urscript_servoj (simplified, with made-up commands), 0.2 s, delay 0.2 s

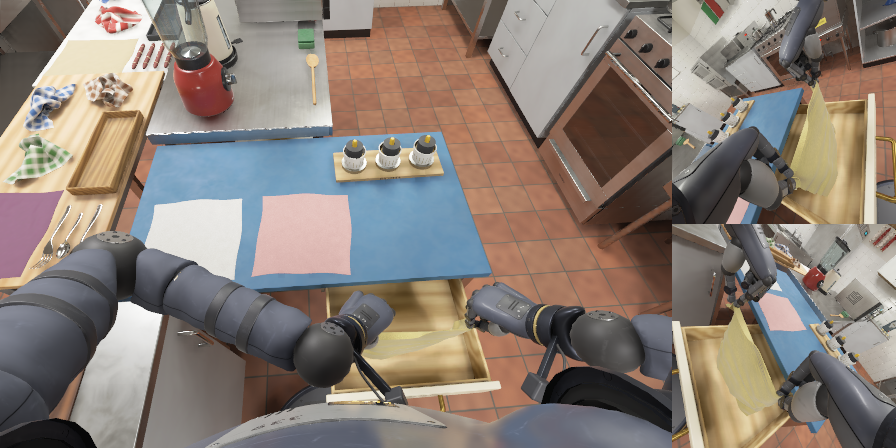R joints 53 92 -117 137 -11 -25 68, 253 -277 1002, 0 0 -100, 82 57 0, 0, tips 9 44 123, 17 50 125, 6 45 63, -10 43 56, -22 41 51. L joints 53 13 -110 125 9 -80 76, 254 -83 1003, 0 0 -100, -70 71 0, 0, tips 14 -32 124, 18 -45 124, 6 -45 63, -10 -43 56, -22 -41 51. Torso joints 912. Base. Head -5 58. Camera 119 -6 1609, 53 -5 -85, -9 -100 0
right: servoj([0.9270, 1.6102, -2.0352, 2.3982, -0.1926, -0.4437, 1.1878])
right: rq_move(255)
right: set_thumb([0.009, 0.044, 0.123])
right: set_index([0.017, 0.050, 0.125])
right: set_middle([0.006, 0.045, 0.063])
right: set_ring([-0.010, 0.043, 0.056])
right: set_little([-0.022, 0.041, 0.051])
left: servoj([0.9265, 0.2309, -1.9242, 2.1799, 0.1541, -1.3914, 1.3328])
left: rq_move(255)
left: set_thumb([0.014, -0.032, 0.124])
left: set_index([0.018, -0.045, 0.124])
left: set_middle([0.006, -0.045, 0.063])
left: set_ring([-0.010, -0.043, 0.056])
left: set_little([-0.022, -0.041, 0.051])
set_torso([0.912])
set_base([0.000, 0.000, 0.0000])
set_head([-0.0876, 1.0110])

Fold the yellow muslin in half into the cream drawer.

right: servoj([0.9281, 1.5897, -2.0328, 2.3767, -0.1912, -0.4416, 1.1970])
right: set_thumb([0.019, 0.070, 0.110])
right: set_index([0.023, 0.022, 0.110])
right: set_little([-0.021, 0.041, 0.051])
left: servoj([0.9272, 0.2373, -1.9249, 2.1618, 0.1552, -1.3684, 1.3264])
left: set_thumb([0.018, -0.060, 0.113])
left: set_index([0.023, -0.020, 0.109])
left: set_ring([-0.010, -0.044, 0.056])
left: set_little([-0.021, -0.041, 0.051])
set_base([0.000, 0.000, 0.0004])
